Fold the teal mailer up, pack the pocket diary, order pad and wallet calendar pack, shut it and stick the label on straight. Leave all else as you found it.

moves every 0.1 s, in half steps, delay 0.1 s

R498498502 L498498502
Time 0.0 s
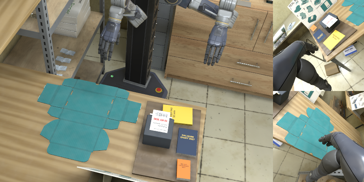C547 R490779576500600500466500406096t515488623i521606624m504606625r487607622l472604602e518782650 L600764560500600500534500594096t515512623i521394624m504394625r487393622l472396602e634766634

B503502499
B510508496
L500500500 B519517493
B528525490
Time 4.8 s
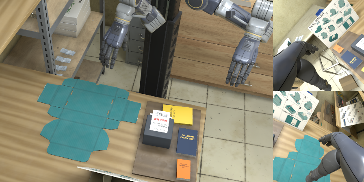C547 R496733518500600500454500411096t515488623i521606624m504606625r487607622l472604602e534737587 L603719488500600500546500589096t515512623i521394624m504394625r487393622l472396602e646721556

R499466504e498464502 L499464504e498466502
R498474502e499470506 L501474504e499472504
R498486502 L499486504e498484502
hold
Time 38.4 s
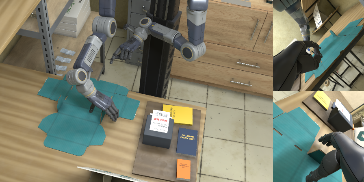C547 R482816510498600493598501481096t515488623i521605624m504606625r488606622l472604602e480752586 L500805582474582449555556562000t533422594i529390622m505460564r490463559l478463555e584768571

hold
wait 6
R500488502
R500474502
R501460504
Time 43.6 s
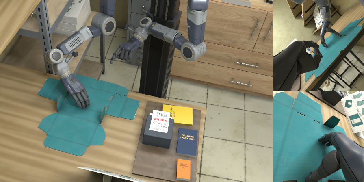C547 R451820536501600497579497438096t515487622i521605624m505605625r488607621l472604602e478763605 L500805583474582449555556562000t533422594i529390622m505460564r490463559l478463555e584768571

Rt500503501
Rt500503501m497503502
Rt500504501
Rt500505501m496503501
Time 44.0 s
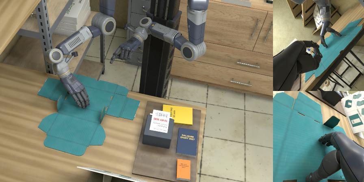C547 R451820536502600496579496438096t515487622i521605624m505606626r488607621l472604602e478763605 L500805583474582449555556562000t533422594i529390622m505460564r490463559l478463555e584768571

Rt500505501
Rm496503501 L498512496
L496526497500502500500e492498497
L495550495500504500500e487498496
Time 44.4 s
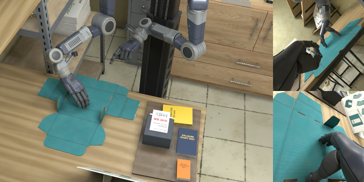C547 R450820536501600497579497438096t515489623i521605624m504607626r488607621l472604602e478763605 L500808583474582449555556562000t533422594i529390622m505460564r490463559l478463555e583768571

L491574495500504500500e489502507
L491584493500504500500e493506521
Rm496502500 L491584489500504502500e504506534
L492578483502504502500e512506547
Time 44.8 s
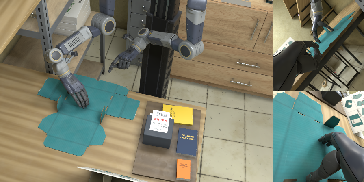C547 R450820536502600497579497439096t515489623i521605624m504607626r488607621l472604602e478763605 L498825582472581449557557560000t533422594i529390622m505460564r490463559l478463555e582769576

Rt501503500 L493570479502502500500
L490554473
Rm496501501 L490538469
Rt501505501 L490520467
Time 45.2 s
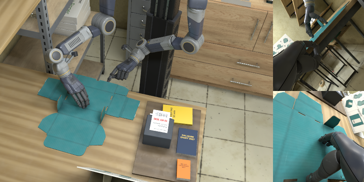C547 R450820536501600497579497439096t515488622i521605624m504607625r488607621l472604602e478763605 L496838577472582450557556560000t533422594i529390622m505460564r490463559l478463555e585769587

L490508467
L493502477
hold
hold
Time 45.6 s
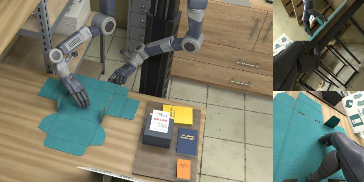C547 R451820536501600497579497439096t515488622i521605624m504607625r488607621l472604602e478763605 L495839572472582450557556559000t533422594i529390622m505460564r490463559l478463555e585769586

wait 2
Rt502505502m497501502 L499500496
L499500494
Rm497501502 L499502494
Rt501505501
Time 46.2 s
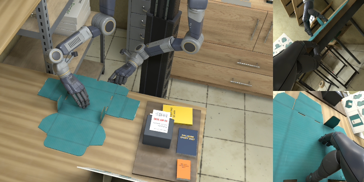C547 R451820536502600497579497439096t515488623i521605624m504606626r488607621l472604602e478763605 L495839572471582450557557559000t533422594i529390622m505460564r490463559l478463555e585769586

Rt501504501
hold
Rm496501501
L499498496
L500486498
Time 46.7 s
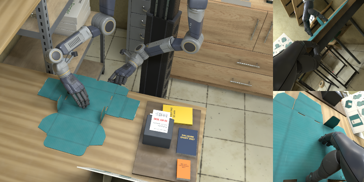C547 R451820536502600497579497439096t515488623i521605624m504606626r488607621l472604602e478763605 L495838572472582450557556560000t533422594i529390622m505460564r490463559l478463555e585769586

L500470498502500500500
Rm497501500 L498458496
L497450492504500498500
L496446484508500497500i500498499
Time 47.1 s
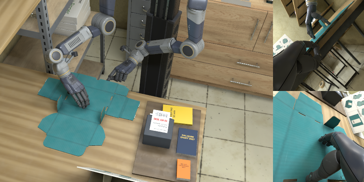C547 R451820536501600497579497438096t516489623i521605624m502607625r488607621l472604602e478763605 L495830572472583452558555560000t533422594i529395623m505460564r490463559l478463555e582768572

Rm498501501 L495448474510500497500i499497499
Rm499500501 L492448467518500496500i500492497
L489450461525502493500i500490496
Rm501499502 L486458451531502490500i500489495
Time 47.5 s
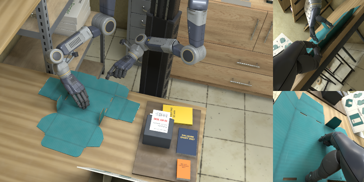C547 R451820535500600497578498438096t517489623i521605624m501608624r488607621l472604602e478763605 L494819567475590464561544566000t533422594i529396623m505460564r490463559l478463555e582764557

Rt499503500 L485468444535500489500i499491497
Rm502498502 L484480438535500489500i499489496
Rt498503500m502498502 L482494436533500490500
Rt498504501m503497502 L485502444527500492500
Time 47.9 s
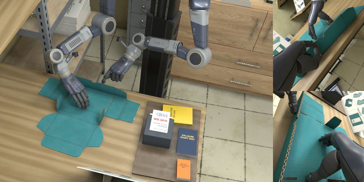C547 R450820535500600497578498438096t517489623i521605624m502609625r488607621l472604602e478763605 L491815557482598488565521573000t533422594i529391621m505460564r490463559l478463555e587759547

Rm503496502 L489508459520500495500i499493497
Rm503496502 L495506474510498497500
Rt497504501m503496502 L498504486
Rm503496502
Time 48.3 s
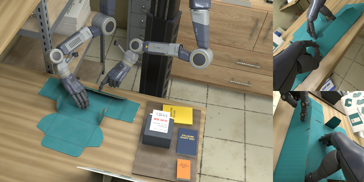C547 R451820535501600497578498437096t517489623i521605624m503608625r488607621l472604602e478763605 L490816554485599497566512574000t533422594i529389621m505460564r490463559l478463555e587757545

Rt496504501m504495502
hold
Rt496504500 Li498495498
Rt495504500m504494502
hold
Rm504493502 Li498495499
Rt494504500 L498504486500498500500i498496499
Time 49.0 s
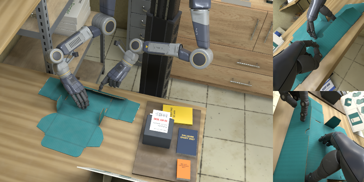C547 R450820535501600497577498437096t517489622i521605624m503608625r488607621l472604602e478763605 L490816554484599497566513574000t533422594i529389621m505460564r490463559l478463555e587757545

L501506480500500500500
Rm504492502 L503506473500502498500i499494497
L502508471500504498500
Rt494504500m505491502 L503508473i497493497
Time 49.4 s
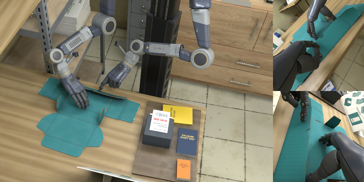C547 R450820535501600497577498436096t516489622i521605624m503609625r488607621l472604602e478763605 L490816552484599497569513571000t533422594i531392622m505460564r490463559l478463555e589755543

Rt494504501 Li496492497
Rt493504501m505490503 L499508480
hold
Rm505490503 Li494491496
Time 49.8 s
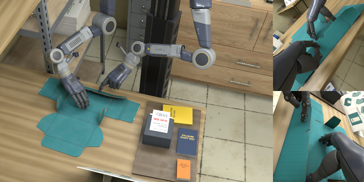C547 R451820535501600497577497436096t515488622i521605624m504608625r488607621l472604602e478763605 L490816551483599498570514570000t533422594i531393622m505460564r490463559l478463555e589755542

Li494490496
Rm505490502
L501508480501494496500i493490496
Rt496504500m505489502 Li492489496
hold
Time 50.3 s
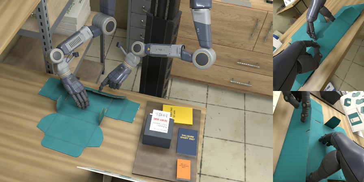C547 R451820535501600496577497436096t514488622i521605624m504607625r488607621l472604602e478763605 L490816552483599498571513569000t533422594i531392622m505460564r490463559l478463555e589755542

Li492490496
Rt495504500 Li492490495
Rt496505501
Rt497504501m504488502 Li492489495
Li492490496
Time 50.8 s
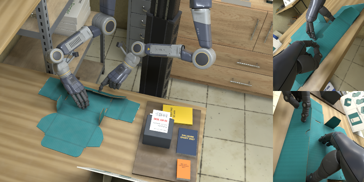C547 R451820535501600497577497437096t514488622i521605624m505607625r488607621l472604602e478763605 L490816552483599498571513569000t533422594i529391621m505460564r490463559l478463555e589755542

Li491490496
Rt498505501
hold
hold
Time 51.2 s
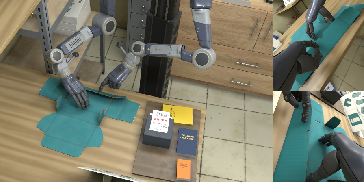C547 R451820535501600497577497437096t514489622i521605624m505606625r488607621l472604602e478763605 L490816552483599498571513569000t533422594i528389621m505460564r490463559l478463555e589754542

Rm503489502
Li493491496
Rt499504500
Rm502489503
Rt499504501 Li493492496
Rt499504501
Li494493497
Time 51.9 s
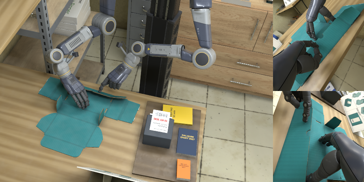C547 R451820535501600496578497437096t515488622i521605624m505606625r488607621l472604602e478763605 L490816551483599498571514569000t533422594i528389621m505460564r490463559l478463555e589755542

L502504488498492498500
L506496499492492499500i495493497
L510494517484492502500i496496498
L515498538475494507500i496499499e493520527
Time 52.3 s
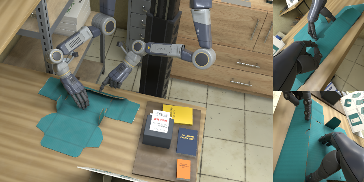C547 R451820535501600497578497437096t516488622i521605624m505606625r488607621l472604602e478763605 L491815553482598491569519570000t533422594i524383618m505460564r490463559l478463555e590756544

Rm501490502 L517508550469496510500i498498499e486522532
L515518551467496510500i499501501
Rm500490502 L518512544473496510500i501502501
L523494535485498506500i505507503
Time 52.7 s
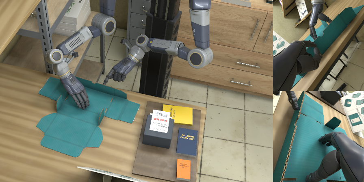C547 R451820535501600497578497437096t515488622i521605624m505606625r488607621l472604602e478763605 L495817563475591468565540565000t533422594i522383619m505460564r490463559l478463555e587761551

L523480525494500503500i506507503
L522476517498500500500i505505502
L516482512
Rm501491503 L507492505
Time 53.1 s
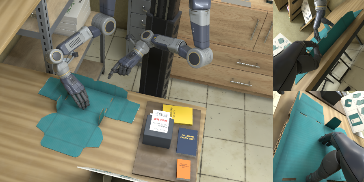C547 R451820535501600497578497438096t515488622i521605624m504606625r488607621l472604602e478763605 L500812567473590466564543564000t533422594i528390621m505460564r490463559l478463555e587760550

hold
hold
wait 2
L498502500
Rm500491502 L496502502
